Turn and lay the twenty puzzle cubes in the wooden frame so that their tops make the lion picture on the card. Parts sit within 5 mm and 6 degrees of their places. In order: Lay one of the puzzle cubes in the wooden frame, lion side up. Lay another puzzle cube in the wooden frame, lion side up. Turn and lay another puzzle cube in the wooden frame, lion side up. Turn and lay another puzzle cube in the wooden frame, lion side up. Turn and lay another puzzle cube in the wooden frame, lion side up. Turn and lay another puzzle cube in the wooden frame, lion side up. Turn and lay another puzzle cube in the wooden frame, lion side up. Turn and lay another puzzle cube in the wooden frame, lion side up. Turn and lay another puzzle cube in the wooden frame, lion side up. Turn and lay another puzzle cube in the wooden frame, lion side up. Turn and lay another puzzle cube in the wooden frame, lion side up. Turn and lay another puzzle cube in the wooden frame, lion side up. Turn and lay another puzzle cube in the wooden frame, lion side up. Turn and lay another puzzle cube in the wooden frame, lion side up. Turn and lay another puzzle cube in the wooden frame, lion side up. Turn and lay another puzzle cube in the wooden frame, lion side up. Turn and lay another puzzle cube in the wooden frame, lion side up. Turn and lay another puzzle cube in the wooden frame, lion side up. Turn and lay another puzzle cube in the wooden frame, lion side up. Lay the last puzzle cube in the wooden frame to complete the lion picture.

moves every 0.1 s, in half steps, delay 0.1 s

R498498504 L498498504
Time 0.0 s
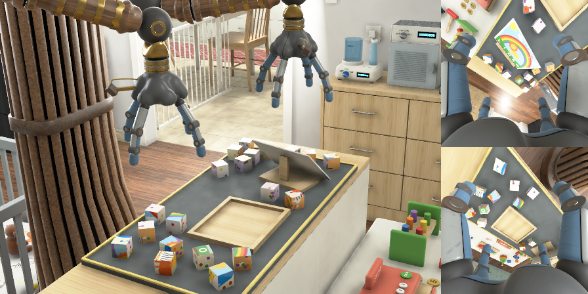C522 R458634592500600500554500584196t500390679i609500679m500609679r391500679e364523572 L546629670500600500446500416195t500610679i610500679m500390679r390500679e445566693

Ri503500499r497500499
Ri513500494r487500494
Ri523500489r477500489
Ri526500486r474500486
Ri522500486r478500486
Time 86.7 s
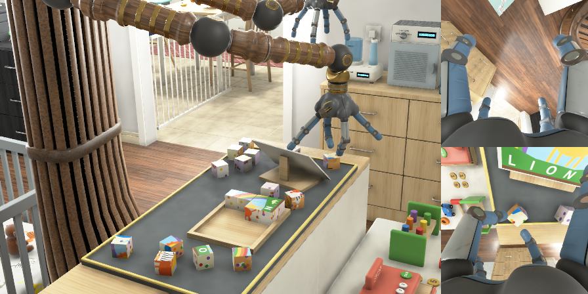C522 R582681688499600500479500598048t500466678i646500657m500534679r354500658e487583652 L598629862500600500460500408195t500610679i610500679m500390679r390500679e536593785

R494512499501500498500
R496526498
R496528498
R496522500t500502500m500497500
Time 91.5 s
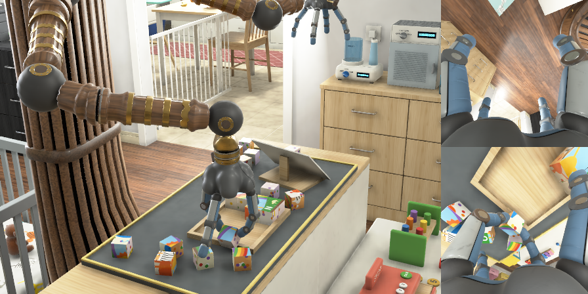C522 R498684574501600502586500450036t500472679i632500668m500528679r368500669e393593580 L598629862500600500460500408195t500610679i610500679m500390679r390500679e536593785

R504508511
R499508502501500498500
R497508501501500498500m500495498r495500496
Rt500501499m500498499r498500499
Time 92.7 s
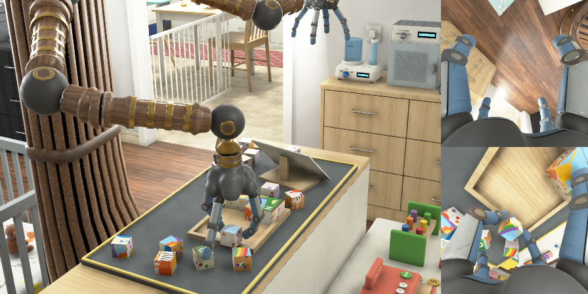C522 R499687577502600504586500449048t500467679i638500664m501534680r365500667e394596581 L598629862500600500460500408195t500610679i610500679m500390679r390500679e536593785

Ri507500494m500500499
R497496497i505500496r492500493
R494492493497500501500
R492488490495500502500
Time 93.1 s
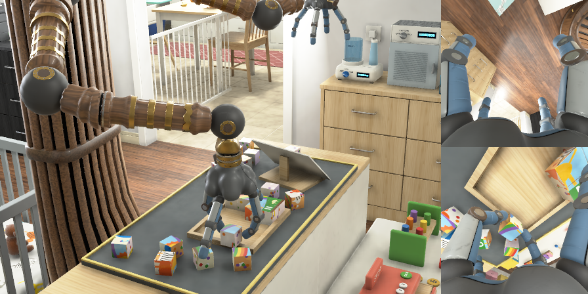C522 R498686576502600503586500449047t500467679i645500658m501533679r354500658e394595581 L598629862500600500460500408195t500610679i610500679m500390679r390500679e536593785

R490488489495500502500t500503499m499498500
R493490492497500503500t500509499m499493500
Rt500511500m500489500
R497498501t500502499i499500501m500496498r502500502
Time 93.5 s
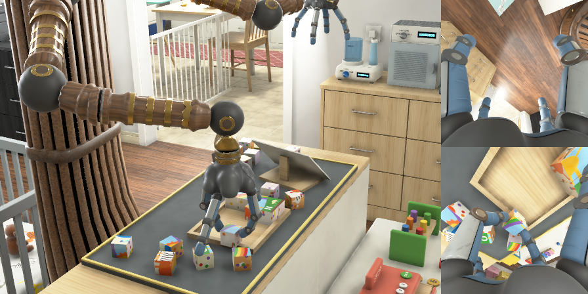C522 R497684574500600500586500450037t500473679i645500658m500529679r354500657e394593580 L598629862500600500460500408195t500610679i610500679m500390679r390500679e536593785

R497498501t500501498i494500505m500496497r505500505
Ri492500506r506500505
Rt500506499i492500506m500495499r505500504
Ri493500505r504500503
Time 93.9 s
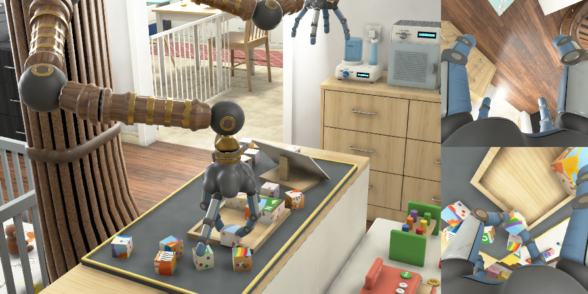C522 R497684574500600500586500450037t500472678i638500664m500529678r360500663e394593580 L598629862500600500460500408195t500610679i610500679m500390679r390500679e536593785

Rt500505499i495500504r505500504
R499498502i495500503m500494498r506500504
R501498503
hold
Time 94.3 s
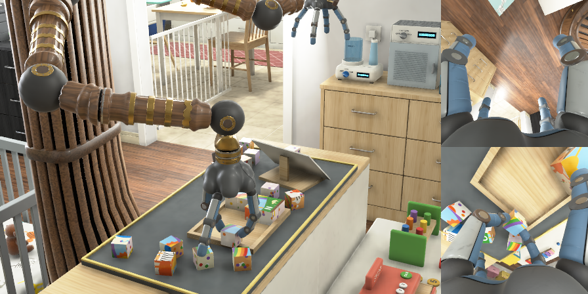C522 R497684574500600500586500450036t500474679i633500668m500529679r365500666e394593580 L598629862500600500460500408195t500610679i610500679m500390679r390500679e536593785

Ri500500501r502500501
hold
hold
R497476501
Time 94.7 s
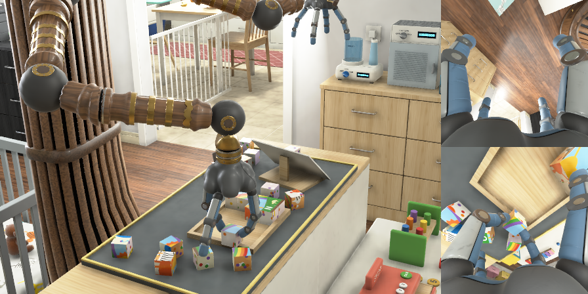C522 R498684574500600500586500450036t500474679i632500668m500529679r368500668e394593580 L598629862500600500460500408195t500610679i610500679m500390679r390500679e536593785

R498454504e501476492
R499444517497500497500e498474490
R500448535495500491500i501500499e485484493
R500468564491500485500e476504500
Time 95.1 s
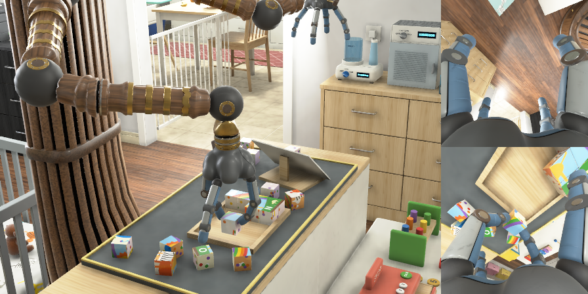C522 R498674578504600498586496449036t500474679i632500669m500529679r368500668e391589578 L598629862500600500460500408195t500610679i610500679m500390679r390500679e536593785

R500488588489500482500e473524507
R501500601488498479500i499500500e475536513
R501502601488498477500e478536514
R501502599488500477500e485540518
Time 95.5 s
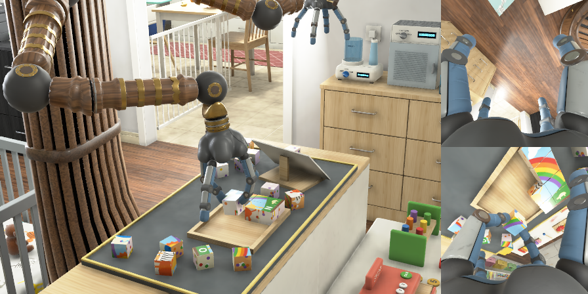C522 R499673598519597488584478451036t500474679i631500668m500529679r368500668e384595581 L598629862500600500460500408195t500610679i610500679m500390679r390500679e536593785

R502504593488500477500e494542519
R502506573492500483500
R500506548496500489500
R498504523498498495500
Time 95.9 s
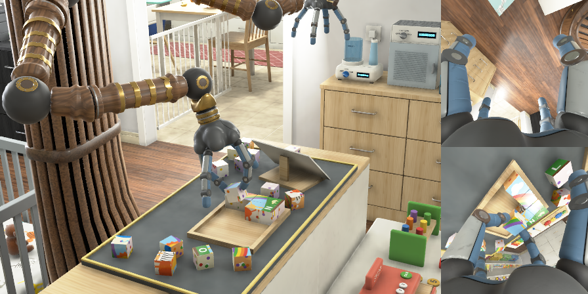C522 R500674613531593482581464453036t500473679i631500668m500529679r368500668e383603584 L598629862500600500460500408195t500610679i610500679m500390679r390500679e536593785

hold
hold
hold
hold
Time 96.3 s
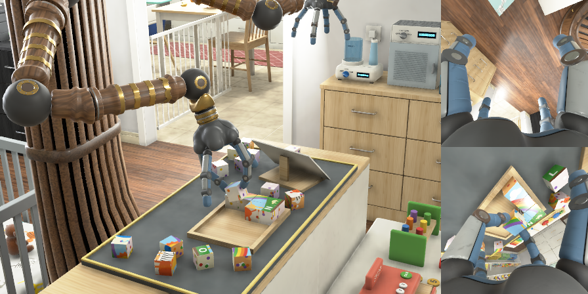C522 R500674614532593482581463454036t500473679i631500668m500529679r368500668e382603584 L598629862500600500460500408195t500610679i610500679m500390679r390500679e536593785

hold
R496500498
hold
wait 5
R497508503498502499500
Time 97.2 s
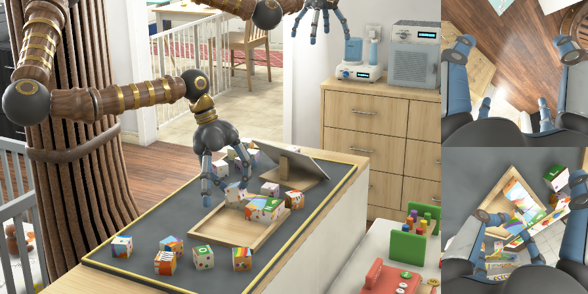C522 R500674614532593482581463454036t500473679i631500668m500529679r368500668e382603584 L598629862500600500460500408195t500610679i610500679m500390679r390500679e536593785

R496520505
R497532503
R499538502
R503534503
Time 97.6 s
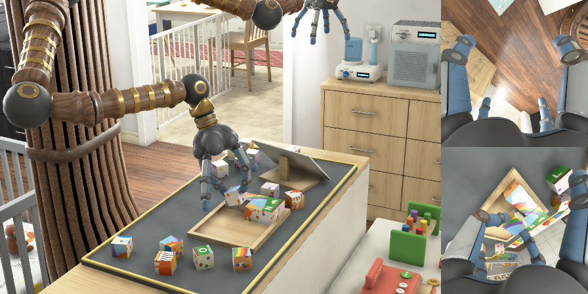C522 R500680614532593481580463453036t500473679i631500668m500529679r368500668e382607586 L598629862500600500460500408195t500610679i610500679m500390679r390500679e536593785

R506528505e512512508
R504518506e511506505
R500508504t500503499m500495498e508502501
Rt500501500m500498500
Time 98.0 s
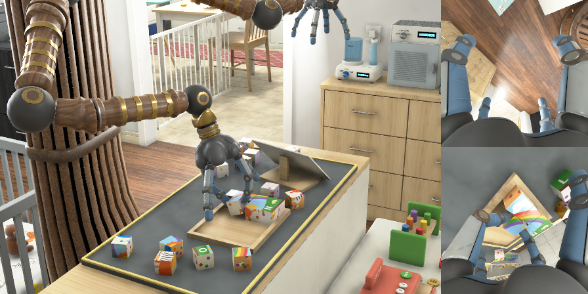C522 R501685615532593481580463453036t500473679i631500668m500529679r368500668e383608588 L598629862500600500460500408195t500610679i610500679m500390679r390500679e536592785

R499500502t500499500m500501500
R500498500t500499500m500501500
R503498499t500498499m500502499
R507498494t500498500m500503500
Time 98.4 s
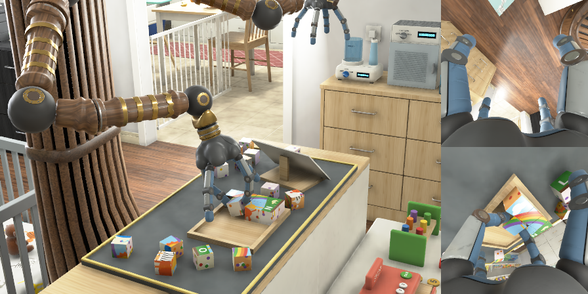C522 R501686615532593481580463453039t500472680i631500668m499530680r368500668e383608588 L598629862500600500460500408195t500610679i610500679m500390679r390500679e536593785

R512498492t500495500i503500498m500504500r497500498
R515498491i508500494r492500494
R512498492i510500493m500501500r490500493
R507498494i509500493r491500493
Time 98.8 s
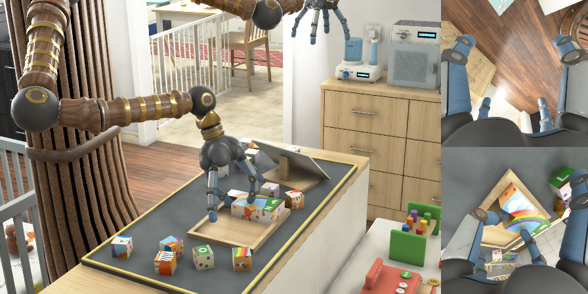C522 R505685614532593481580463453047t500467679i636500665m499534679r364500665e386608587 L598629862500600500460500408195t500610679i610500679m500390679r390500679e536593785

R503498497i507500495r493500495
R501498498t500500499i505500496
Rt500501499r497500498
hold
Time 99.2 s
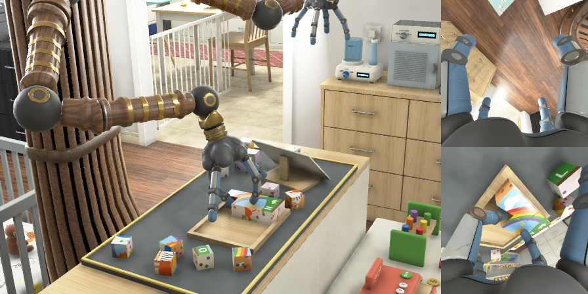C522 R506685613532593481580463453049t500465679i645500658m499534679r354500658e387608587 L598629862500600500460500408195t500610679i610500679m500390679r390500679e536593785

Ri501500499
R500496500t500502499r499500499
R498476499
R498452504t500503499e508480488
R500438520e519476487
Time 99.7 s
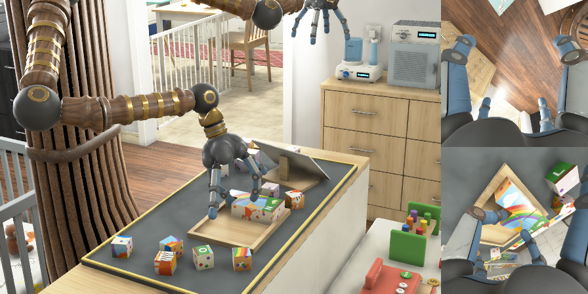C522 R506680613532593481580463453049t500466679i646500658m499534679r355500659e387606586 L598629862500600500460500408195t500610679i610500679m500390679r390500679e536593785

R503430543503500503500r498500498e537478490
R505424577504498506500t500500501e563484497
R507424606505498509500e588488504
R509434620506498511500t500499500e605494515
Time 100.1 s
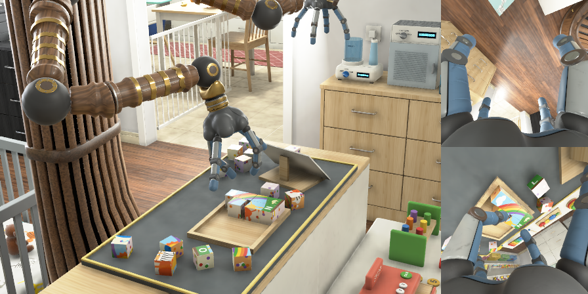C522 R507665629529594484582467453047t500468679i646500657m499534679r356500659e398602585 L598629862500600500460500408195t500610679i610500679m500390679r390500679e536593785

R511450626506498511500t500499500e612500524
R511474628506496511500e611510537
R509492627506496511500e606518548
R510498625507498510500e602520555
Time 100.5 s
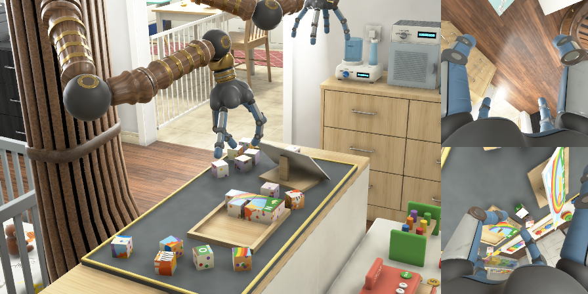C522 R509658653522597488585474454048t500467679i646500657m499534679r356500659e415603589 L598629862500600500460500408195t500610679i610500679m500390679r390500679e536593785

R510498625505498509500e603510558
R510500625505496509500e609480551
R510502623507496510500e603480558
R509512620507498510500e587506570
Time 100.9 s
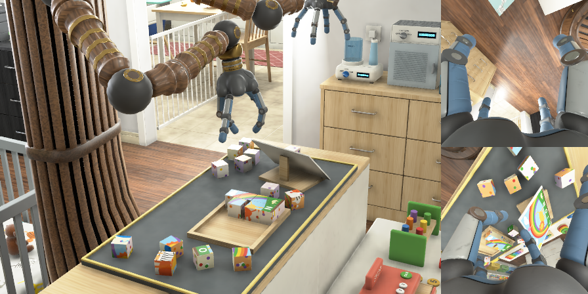C522 R512658684514599492587484454048t500467679i646500657m499534679r356500659e444603604 L598629862500600500460500408195t500610679i610500679m500390679r390500679e536593785

R509528622508496510500e573524581
R510546623507496510500e565530589
R509562622507496510500e557534593
R509568620507498508500e548532594
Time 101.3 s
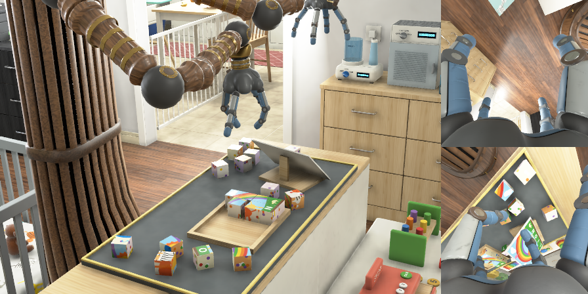C522 R515668711505600496589493456048t500467679i646500657m499534679r356500659e460609624 L598629862500600500460500408195t500610679i610500679m500390679r390500679e536593785

R509566612506498507500e538530592
R506554584505498504500e525522571
R502538554505498502500
R500518524
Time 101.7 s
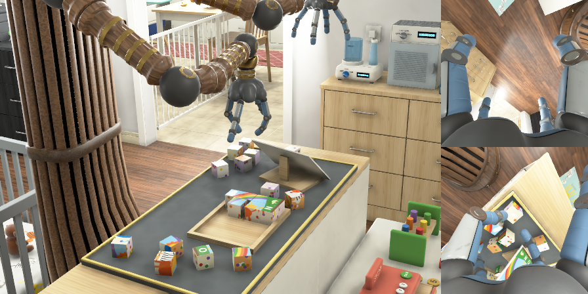C522 R517680731500600499590500457048t500467679i646500657m499534679r356500659e466613640 L598629862500600500460500408195t500610679i610500679m500390679r390500679e536593784

hold
hold
R499498497
hold
